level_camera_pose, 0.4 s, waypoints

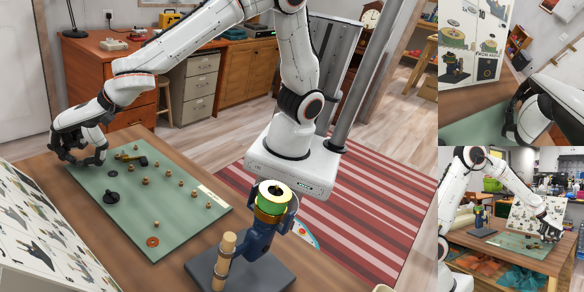R -287 506 631, 0 100 0, -99 0 10, 8, tips 24 45 155, 25 84 156, 9 64 90, -14 59 80, -31 59 73. Base. Camera 520, 8 53 84, 99 -15 0
R428627408500600500401500510008t500500500i500500500m500500500r500500500l500500500 B500500500

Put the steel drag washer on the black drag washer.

R434614405500600500401500510000t501507497i501494497r499502499
